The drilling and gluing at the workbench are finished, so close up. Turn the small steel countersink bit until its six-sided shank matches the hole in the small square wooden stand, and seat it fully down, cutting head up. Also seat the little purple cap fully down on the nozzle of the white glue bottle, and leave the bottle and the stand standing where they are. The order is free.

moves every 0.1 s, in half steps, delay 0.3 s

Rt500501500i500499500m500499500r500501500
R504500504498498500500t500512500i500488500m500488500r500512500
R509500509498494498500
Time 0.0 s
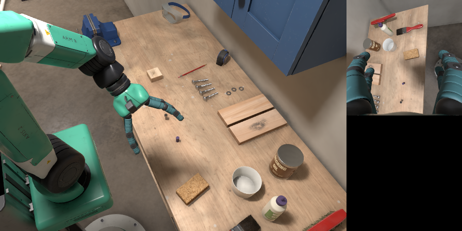C553 R490656354555576466420537453126t518426647i518574647m482574647r482426647e422560328

R516502518496488498500t500510499i500490499m500490499r500510499
R522504526492484495500t500506499i500490499m500490499r500510499
R528504539491478493500t500505500i500489500m500489500r500511500
R533508550489472493500t500505500i500488500m500488500r500512500
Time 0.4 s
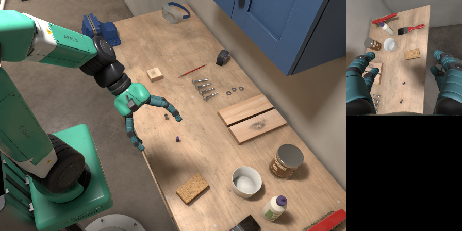C553 R491655356557575467422537450109t518437647i518562647m482562647r482438647e422560328

R535510554489470493500t500507500i500488500m500488500r500512500
R534512558486468495500t500508500i500488500m500488500r500512500
R530514559486468495500t500508500i500488500m500488500r500512500
R526518561488468495500t500509500i500488500m500488500r500512500
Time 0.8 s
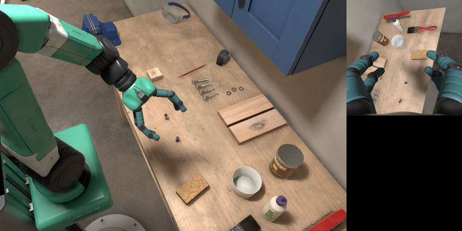C553 R498657364565570472433536435088t518445646i518549647m482549647r482451647e427560335

R522522562488468495500t500509500i500488500m500488500r500512500
R518524564488466497500t500509500i500488500m500488500r500512500
R514528566488468497500t500512500i500488500m500488500r500512500
R512530563488468497500t500512500i500495500m500495500r500505500
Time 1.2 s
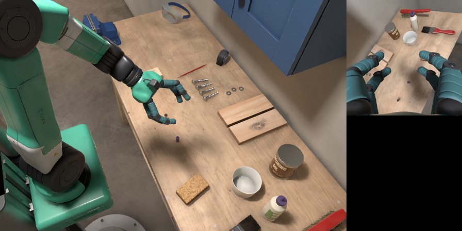C553 R504660377573566481451531419063t518456646i518535647m482535647r482465647e433561345

R508534565488468499500t500512500i500495500m500495500r500505500
R504538565488466499500t500512500i500497500m500497500r500503500
R500544562490466501500t500504499i500491498m500491498r500509498
R496548562490468501500t500513495i500476491m500476491r500524491
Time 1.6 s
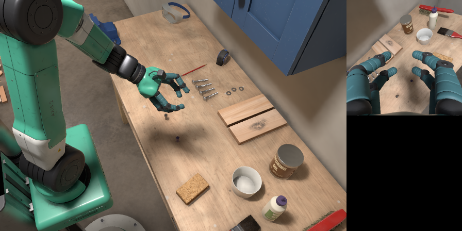C553 R507666391577563492472524407037t518470647i518523647m482523647r482477647e438564356

R494550562488468501500t500505499i500494498m500494498r500506498
R488556561488468501500t500511497i500490496m500490496r500511496
R484562559488468503500t500496503i500513505m500513505r500487505
R480568556487468505500i500512504m500512504r500488504
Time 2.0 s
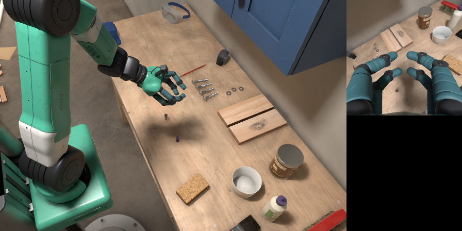C553 R507675404578563505494515401009t518483644i518508642m482508642r482492642e442568367

R479574550487468505500
R475580546489470505500
R474584540491472507500t500499500
R473588533491476507500
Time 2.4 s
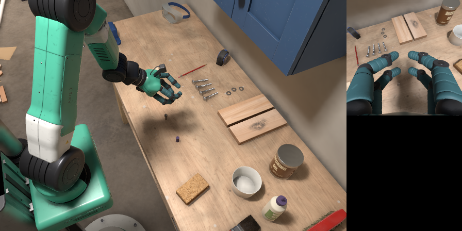C553 R503689417574566516516506402019t518482646i518517646m482517646r482483646e446576380

R478584522493480505500
R482578514498486504500
R487566507500492504500
R492552503500496504500
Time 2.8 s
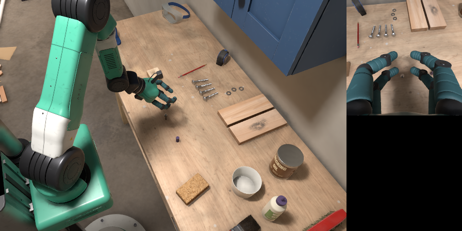C553 R498707425567570524534500406023t518480646i518520646m482520646r482480646e450587394

R494536499500498502500
R498522500
R500512500
R500506500
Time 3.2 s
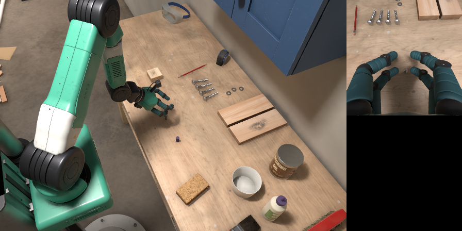C553 R495720426564572527539500408023t518480646i518520646m482520646r482480646e453598404

hold
hold
hold
R504508500
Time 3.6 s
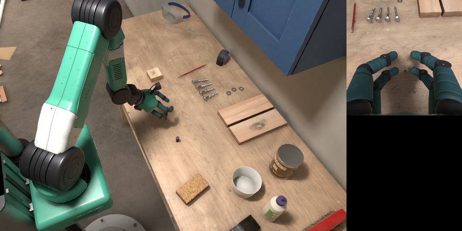C553 R495722426564572527540500408023t518480646i518520646m482520646r482480646e454601406

R508518501
R510528501
R508530501
R506528499
R502522498
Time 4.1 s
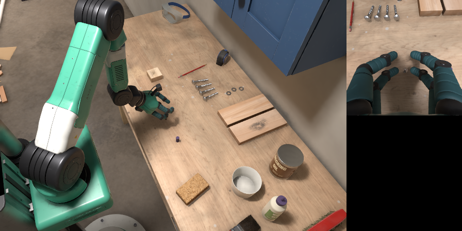C553 R496725426564572527540500408023t518480646i518520646m482520646r482480646e455603407

R500516500
R500510502
hold
hold
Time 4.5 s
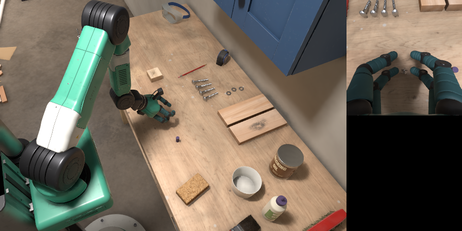C553 R497730426564572527539500408023t518480646i518520646m482520646r482480646e457609410

hold
Rm500486497r500514497
Rm500483493r500517493
Rm500483493r500517493
Rm500483492r500517492
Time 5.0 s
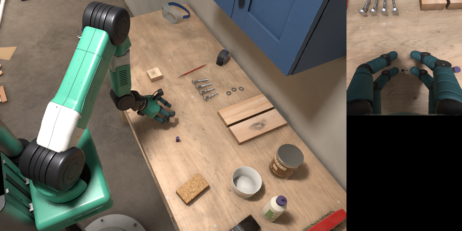C553 R497731426564572527540500408023t518480646i518520646m482520646r482480646e457610410

hold
Rm500484492
Rr500516492
hold
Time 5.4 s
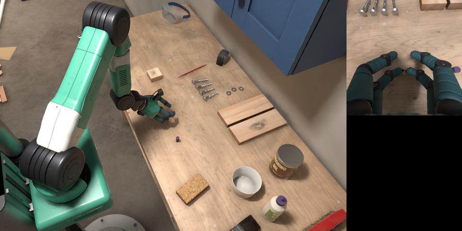C553 R497731426564572527540500408023t518480646i518520646m482512644r482488644e457610410

hold
R500488500
R500472500500498500500
R497456510498494498500
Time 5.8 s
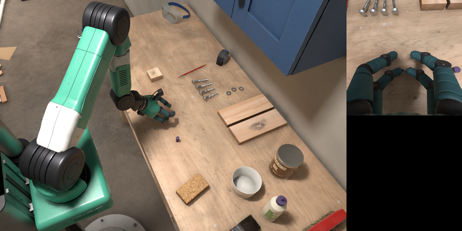C553 R497731426564572527540500408023t518480646i518520646m482512644r482488644e457610410

R494448523496490498500
R485452555492486495500
R478460580493482493500
R474472598493480493500
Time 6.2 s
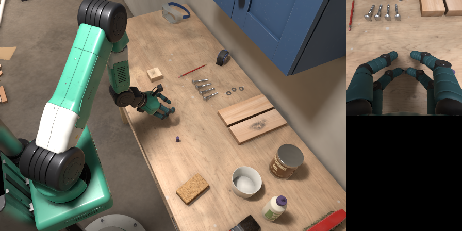C553 R497724428564571529542499409023t518480646i518520646m482512644r482488644e456605408

R474482602491478493500
R474490604490478495500
R474496602492480495500
R474498602493480493500
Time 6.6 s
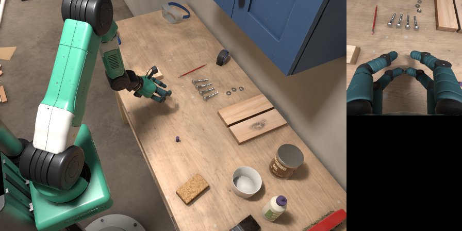C553 R493717445563570533553492416023t518480646i518520646m482512644r482488644e448599406

R472500602493478493500
R474502602493478493500
R474506600493478493500
R477508590493480493500
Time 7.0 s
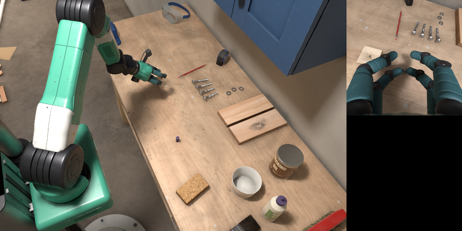C553 R487716466561570537564484425023t518480646i518520646m482512644r482488644e442603411

R480512578492484495500
R486520559494486495500
R490526539496490498500
R494522518500494498500
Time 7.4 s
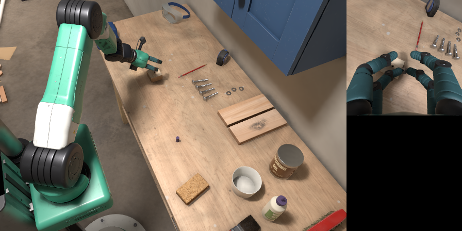C553 R482717486558570542573477436024t518480646i518520646m482512644r482488644e438611416

R499514506
R500510500
hold
hold
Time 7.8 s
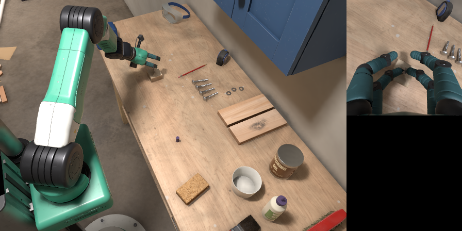C553 R480722493557569544576474441024t518480646i518520646m482512644r482488644e437618420

hold
R500502500500500502500
R500506500502500504500
R500508500502500504500
hold
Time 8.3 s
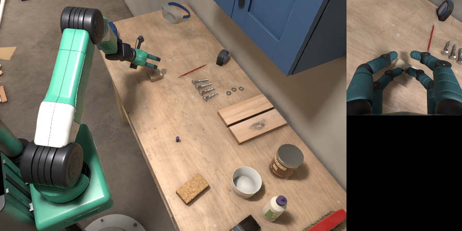C553 R480723493557569544577474441024t518480646i518520646m482512644r482488644e437619420

R500502502
R498500502
R498500502502500502500
R500500500504500504500
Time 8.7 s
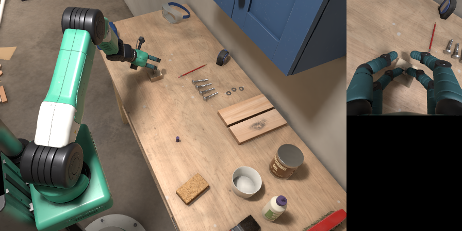C553 R480724493556570544577476441024t518480646i518520646m482512644r482488644e438619420

R504500498507500509500
R506500497509500513500
R509500495513500515500
R509500493514500518500
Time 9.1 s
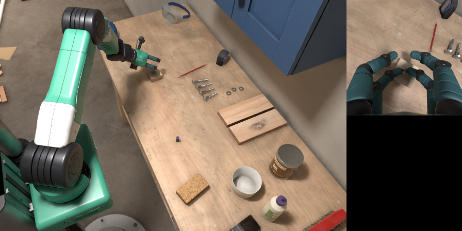C553 R480724494555571545577478441024t518480646i518520646m482512644r482488644e438619420

R509502491514500519500
R509502491514500519500
R507502495509500513500
hold
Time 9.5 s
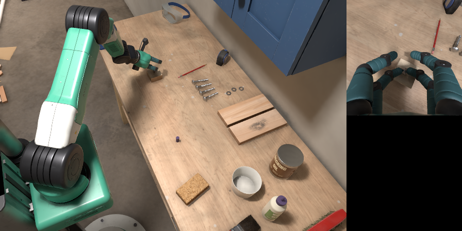C553 R481724493547572551579491439024t518480646i518520646m482512644r482488644e442617419

hold
hold
R500506500
R500512500
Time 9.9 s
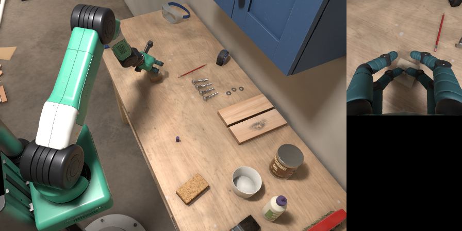C553 R482725492541572556579503439024t518480646i518520646m482512644r482488644e446615417

R500516500
R500516500
R500518500
R500516500
